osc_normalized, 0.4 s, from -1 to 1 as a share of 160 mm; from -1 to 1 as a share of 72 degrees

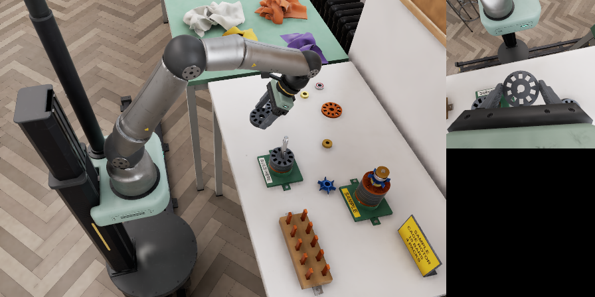R 472 30 144, -49 7 -87, 14 99 0, 76. Base. Camera 176 -701 976, 14 60 -79, 97 -23 0

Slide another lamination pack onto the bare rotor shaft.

[0.158, -0.521, 0.394, -0.002, 0.004, -0.436, -0.19, 0.000, 0.000, 0.000]
